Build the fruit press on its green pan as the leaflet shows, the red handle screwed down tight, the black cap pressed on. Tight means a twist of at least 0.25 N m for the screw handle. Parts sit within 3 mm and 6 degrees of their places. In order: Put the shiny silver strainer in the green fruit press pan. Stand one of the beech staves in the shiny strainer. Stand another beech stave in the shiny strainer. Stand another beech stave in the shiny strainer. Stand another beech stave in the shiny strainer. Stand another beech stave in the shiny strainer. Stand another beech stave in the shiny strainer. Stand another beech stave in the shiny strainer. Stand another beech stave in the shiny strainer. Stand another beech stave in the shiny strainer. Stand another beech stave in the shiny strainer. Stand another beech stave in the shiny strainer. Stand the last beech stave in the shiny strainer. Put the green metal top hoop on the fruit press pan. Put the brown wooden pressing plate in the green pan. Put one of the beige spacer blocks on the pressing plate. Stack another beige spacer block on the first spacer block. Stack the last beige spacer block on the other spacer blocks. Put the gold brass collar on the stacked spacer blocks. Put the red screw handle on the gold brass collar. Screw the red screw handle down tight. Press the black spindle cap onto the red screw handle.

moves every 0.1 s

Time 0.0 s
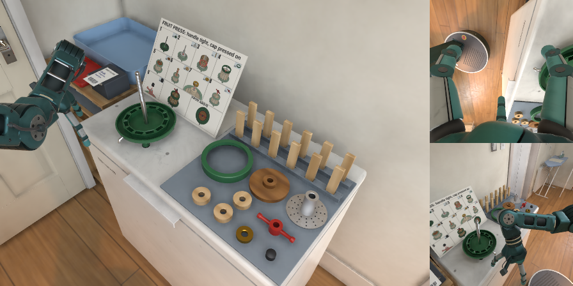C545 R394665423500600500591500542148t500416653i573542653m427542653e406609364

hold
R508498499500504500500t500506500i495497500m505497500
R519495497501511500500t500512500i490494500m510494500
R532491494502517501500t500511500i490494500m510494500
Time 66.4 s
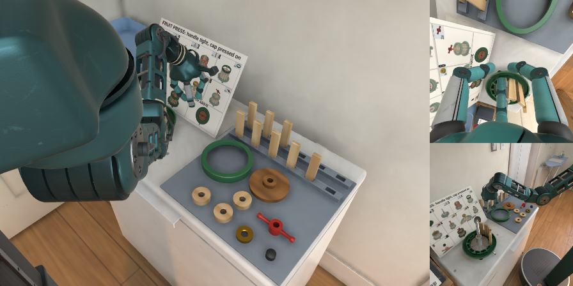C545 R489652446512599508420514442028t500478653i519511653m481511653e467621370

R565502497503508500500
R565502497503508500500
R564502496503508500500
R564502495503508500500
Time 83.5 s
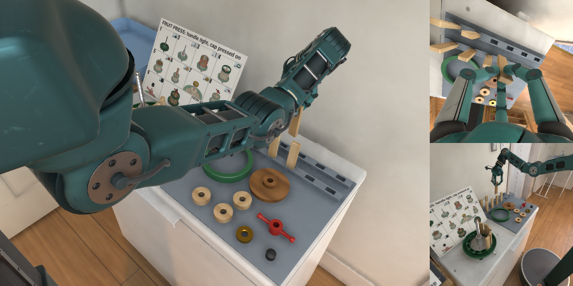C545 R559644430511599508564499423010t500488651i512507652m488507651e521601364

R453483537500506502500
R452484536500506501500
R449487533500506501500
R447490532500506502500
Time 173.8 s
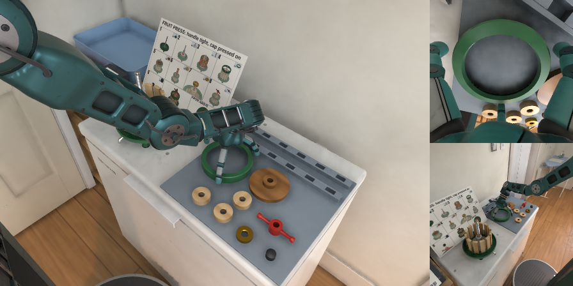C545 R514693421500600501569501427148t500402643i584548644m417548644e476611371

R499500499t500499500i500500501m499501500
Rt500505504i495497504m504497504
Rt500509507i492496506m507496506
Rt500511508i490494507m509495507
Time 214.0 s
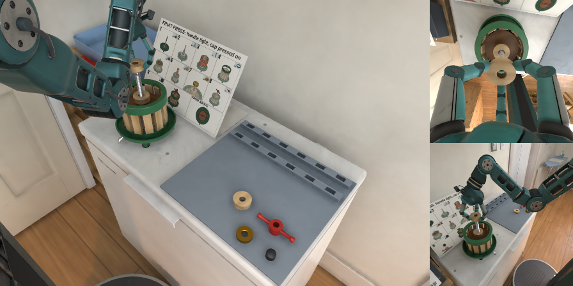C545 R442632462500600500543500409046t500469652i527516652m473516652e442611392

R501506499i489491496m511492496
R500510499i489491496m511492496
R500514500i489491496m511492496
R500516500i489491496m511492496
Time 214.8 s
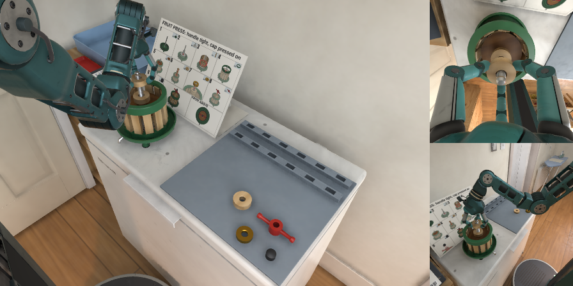C545 R442647462500600500542500409046t500469652i527516652m473516652e441615386

R500529499i489491495m511492496
R500522500i489491495m511492496
R500513500i490491496m511492496
R500507500i490491496m511492496
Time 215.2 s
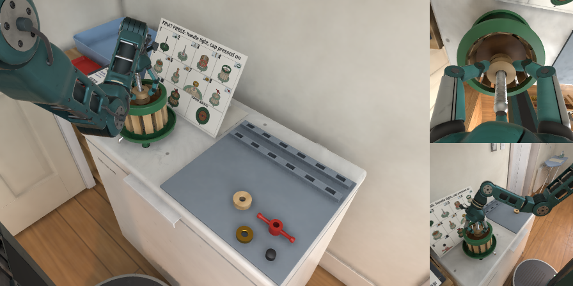C545 R442657462500600500543500409046t500468652i527516652m473516652e440617383

Ri490491496m511492496
Ri490491496m511492496
R500501499i490491496m511492496
Ri490491496m511492496
Rt500507498i492493497m508494497
R500500500t500502499i497498499m503498499
Rt500499500i501500500m499500500
R500499500t500499500m499501500
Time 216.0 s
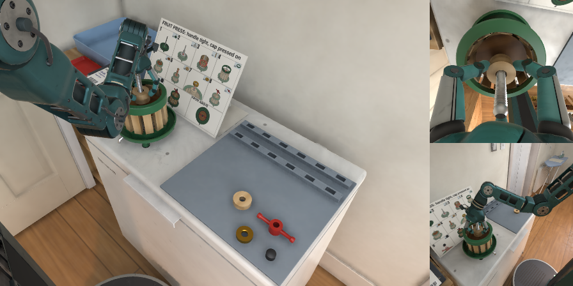C545 R442658462500600500543500409048t500467652i528516652m472516652e440617383

R500497500t500498500i501501500m498501500
R500487500t500498500i502501500m498501500
R500475500t500494500i505503500m495503500
R500469500t500494500i506504500m494503500
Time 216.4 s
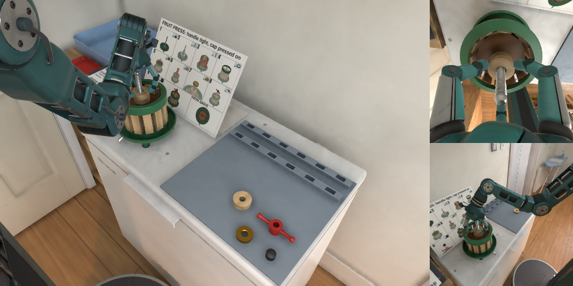C545 R442652462500600500542500409055t500464652i531518652m469518652e440617384

R501470500t500498500i503502500m498501500
R503475501t500497500i504502500m497502500
R507480501
R515488498
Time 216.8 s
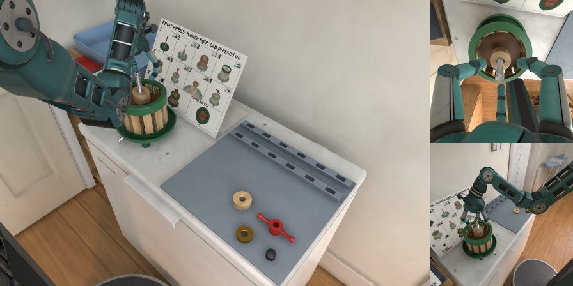C545 R444641462500600501543500409065t500459652i536521652m465520652e442614388

R524494494t500498500
R533502486500500501500
R539508477
R542515468
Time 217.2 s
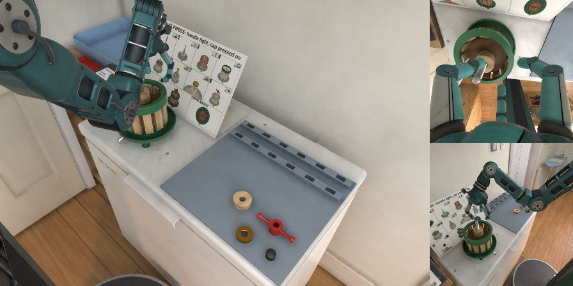C545 R456642457499600501542501409067t500458652i536521652m464521652e447615384

R544518462
R544520459
R543521458499500500500
R541522457
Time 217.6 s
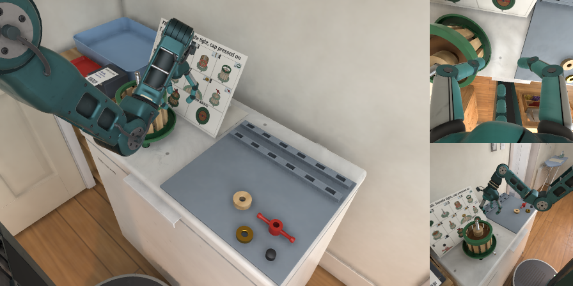C545 R475650440499600501542501409067t500458652i536521652m464521652e453621372

R541523457499499500500
R540523456
R540522455
R539522454
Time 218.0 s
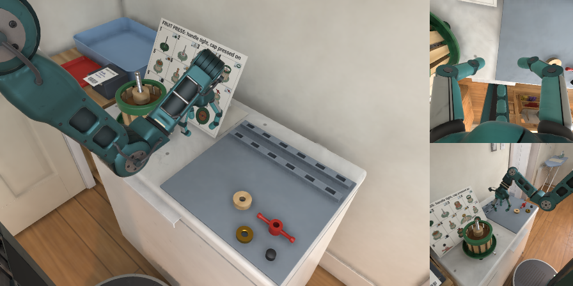C545 R493659421499600500543501410067t500458652i536521652m464521652e457623362

R539522455
R538523455
R538523455
R536524455
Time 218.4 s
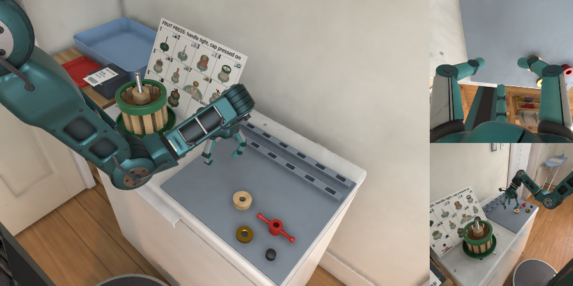C545 R509669402499600500543501410067t500458652i536521652m464521652e461624354

R534525456
R529527460500501499500
R523526468
R514521479
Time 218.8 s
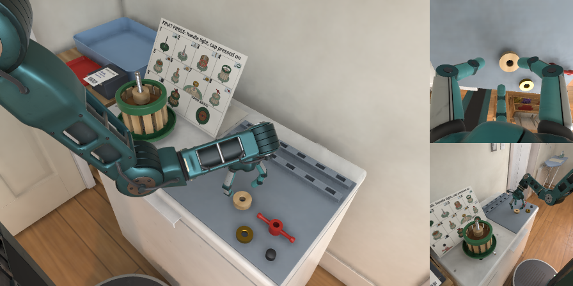C545 R522680386499600501543501410067t500458652i536521652m464521652e467622349

R507517489
R502511496
R501506498
hold
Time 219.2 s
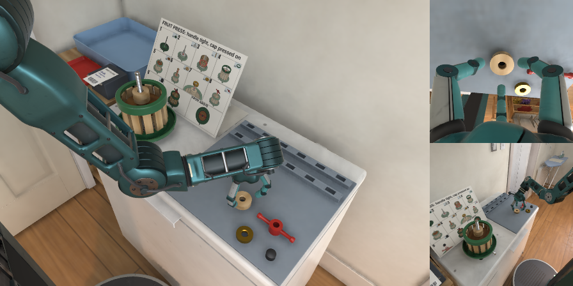C545 R524685383499600500543501410067t500458652i536521652m464521652e468622349

hold
hold
R500509500
R500517501
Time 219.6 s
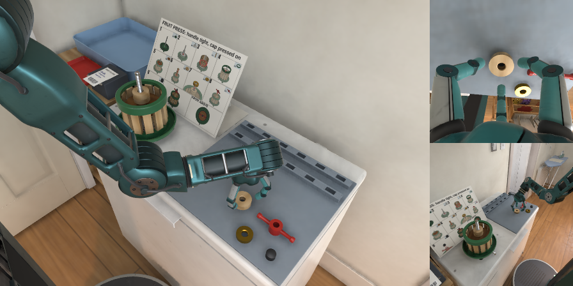C545 R524688382499600500542500409067t500458652i536521652m464521652e468622349

R501519501
R501516501
R500510500
hold
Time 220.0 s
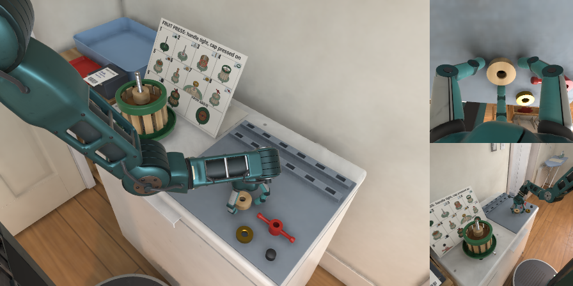C545 R524694383499600500543500409067t500458652i536521652m464521652e470621349

hold
Rt500502500i498499500m502499500
Rt500507500i493496500m507496500
Rt500511500i490494500m510494500
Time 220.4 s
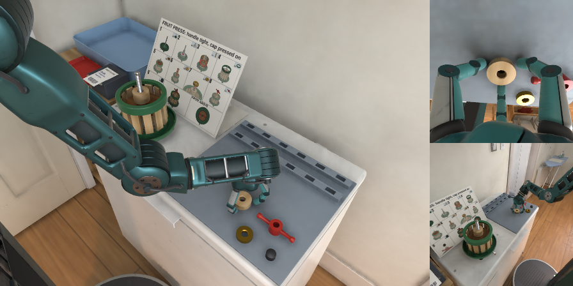C545 R524694383500600500542500409059t500462652i533519652m468519652e470621349

Rt500511500i490494500m510494500
Rt500511500i491495500m509495500
Rt500501500i498499499m503498499
Rt500504497i493496496m508495496
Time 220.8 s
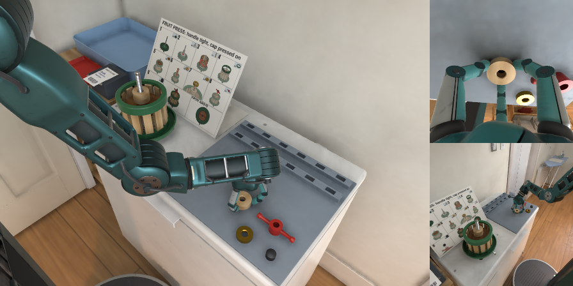C545 R524693383500600500542500409048t500467653i528516653m473516653e470621349

Rt500509496i487493494m513493494
hold
Ri489493496
Rm511494496
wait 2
R500490500
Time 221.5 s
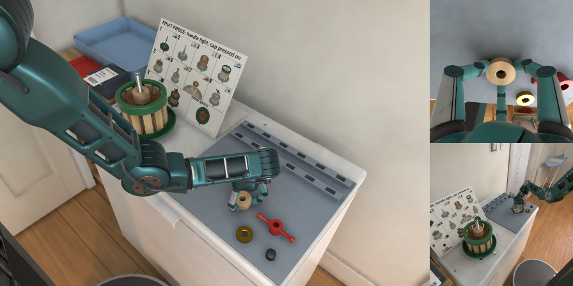C545 R524693383499600500542500409046t500468652i527516651m473515652e470621349

R500480501
R498476503
R495476508
R489474516
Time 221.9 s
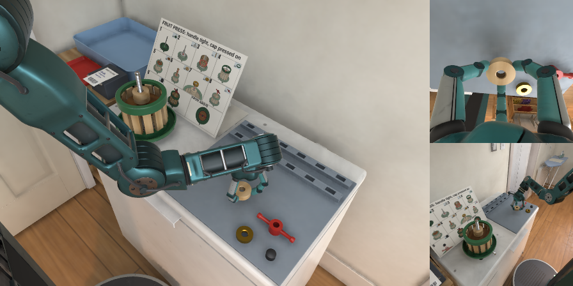C545 R523683385500600500542501409046t500468652i527516651m473515652e468622349

R481471525
R472469533
R467468538500499500500
R463469540
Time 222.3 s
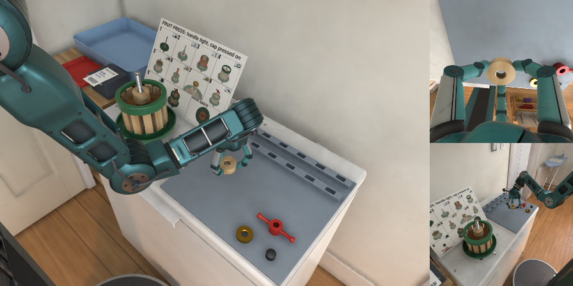C545 R510670399500600500543500410046t500468652i527516651m473515652e461624352

R462470541
R462472541
R461472541
R461472541
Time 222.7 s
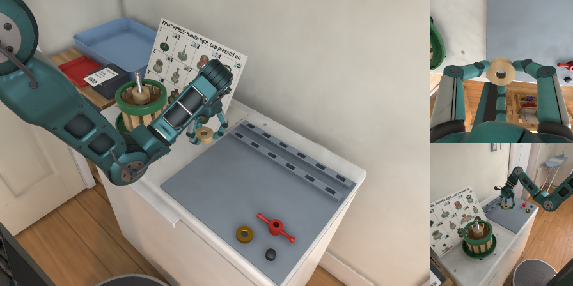C545 R494658416500600500543500410046t500468652i527516651m473515652e456624358

R460471540
R460472539
R459472540i490493496m511493495
R459472540i490493496
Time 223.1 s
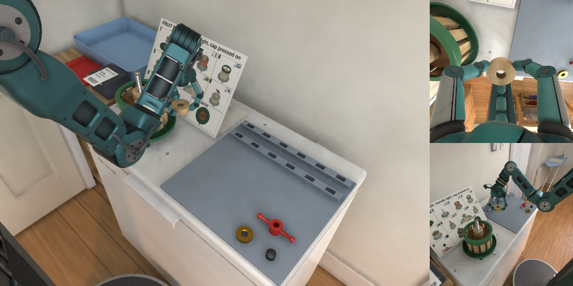C545 R476646433500600500543500410046t500468652i527516651m474515652e453622368

R459472539i490492496m510493496
R458473538i490492496m510493496
R457474538i490492496m510493496
R458476537i490492496m510493496
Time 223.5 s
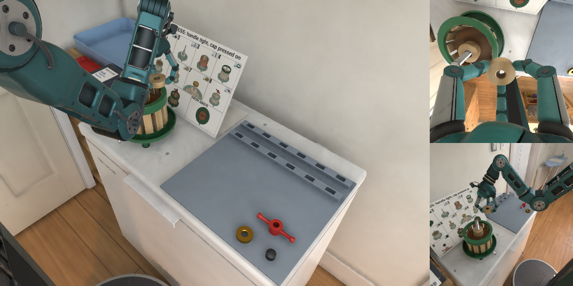C545 R458634449500600500543500410046t500468652i527516651m474515652e449617381

R460479534i490492496m510493496
R466486529i490492496m510493496
R473494523i490492496m510493496
R482502514i490492496m510493496
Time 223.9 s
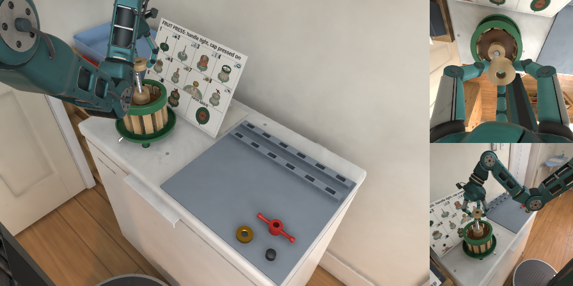C545 R444630461500600500543500410046t500468652i527516651m474515652e443611392

R490507507501501500500i490492496m510492496
R496507503t500509497i490492496m510492496
R498504502i490492496m510492496
Ri490492496m510492496
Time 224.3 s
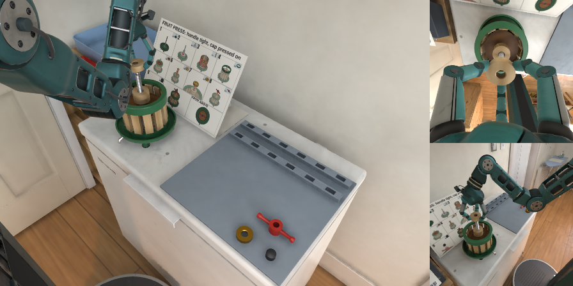C545 R442632462500600500542500409046t500468652i527516651m474515652e442611392

Ri490492496m510492496
Ri490492496m510492496
Ri490492496m510492496
R500501499i490492496m510492496
R500505499i491492496m510492496
R500509499i491492496m510492496
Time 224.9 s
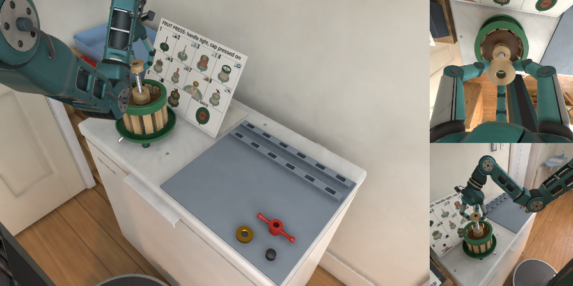C545 R442633462500600501542501409046t500468652i527516651m474515652e442612391

R500512499i491491496m510492496
R500513500i491491496m510492496
R500517500i491491496m510492496
R500521499i491491496m510492496
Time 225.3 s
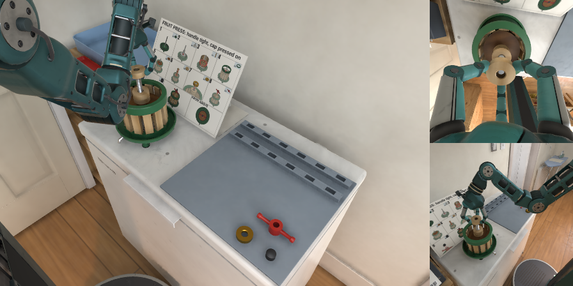C545 R442639462500600501542500409046t500468652i527516651m474515652e441613389

R500526500i491491496m510492496
R500529500i491491497m510492496
R500526500i491491497m510492496
R500519500i491491496m510492496
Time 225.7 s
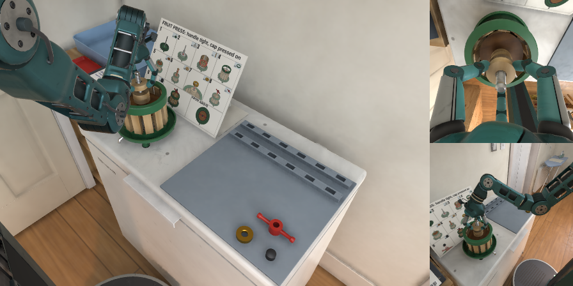C545 R442650462500600500542500409046t500468652i527516652m474515652e441616385

R500511500i491491496m509492496
R500506500i491491496m509492496
Ri491491496m509492496
Ri491491496m510492496
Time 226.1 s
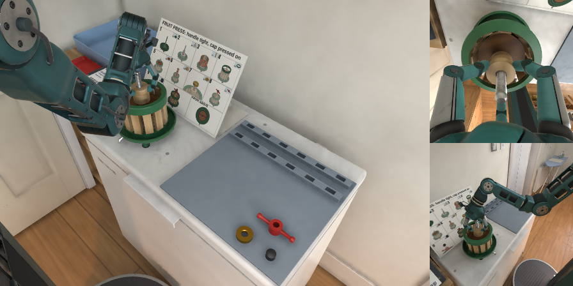C545 R442653462500600501542501409046t500468652i527516652m473515652e440617384

Ri491491496m510492496
Ri491491496m509492496
Rt500507498i493493498m507494498
Rt500502499i498498499m502498499
R500500499t500499500i501500500m499500500
R500499500t500499500i501501500
R500497500t500498500i501501500m499501500
R500487500t500498500i502501500m498501500
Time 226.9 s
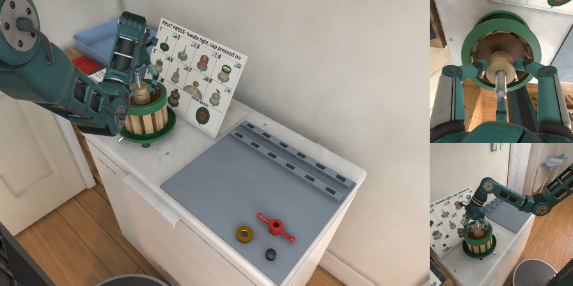C545 R442652462500600501542500409051t500465652i529517652m472516652e440617384

R500477500t500498500m498501500
R501475500t500498500i503502500m497502500
R502478500m497502500
R508482500t500498500i502501500
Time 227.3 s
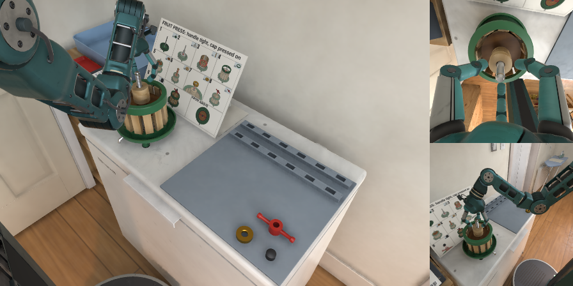C545 R443642462500600501543501409057t500463652i532518652m468518652e441615387

R515486499500501500500t500499501
R524493494500502500500m499501501
R531499488500503501500i501501500
R536506477499503501500
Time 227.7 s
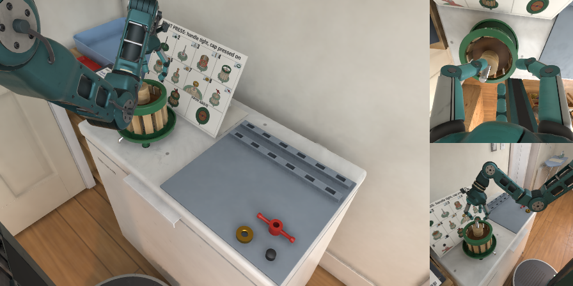C545 R454640458499600501540501408059t500462653i533519652m467519653e445614386

R539511467499503501500
R540516458500504500500
R540518454500504500500
R538519452499504500500
